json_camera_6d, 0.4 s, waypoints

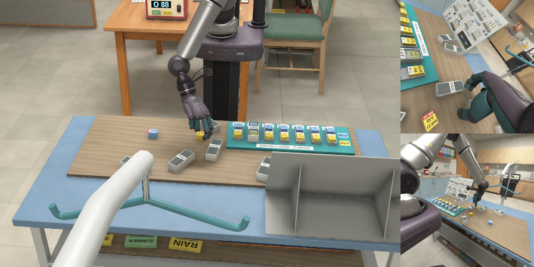R 3 -7 1718, 1 83 55, 52 47 -71, 51, tips 15 14 124, 24 80 125, 6 80 125, -10 41 66, -22 39 59. Base. Camera 1037, 0 -83 -55
{"arm": {"position": [0.003, -0.007, 1.718], "rotation": [0.852, -0.300, 0.429, 0.523, 0.466, -0.714], "gripper": 0.051, "thumb": [0.015, 0.014, 0.124], "index": [0.024, 0.080, 0.125], "middle": [0.006, 0.080, 0.125], "ring": [-0.010, 0.041, 0.066], "little": [-0.022, 0.039, 0.059]}, "base": [0.000, 0.000, 0.000]}

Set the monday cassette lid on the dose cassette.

{"arm": {"position": [-0.116, 0.025, 1.673], "rotation": [1.000, 0.002, -0.010, -0.009, 0.549, -0.836], "gripper": 0.052, "thumb": [0.015, 0.014, 0.124], "index": [0.024, 0.080, 0.125], "middle": [0.006, 0.081, 0.125], "ring": [-0.010, 0.041, 0.065], "little": [-0.021, 0.039, 0.060]}, "base": [0.000, 0.001, 0.000]}
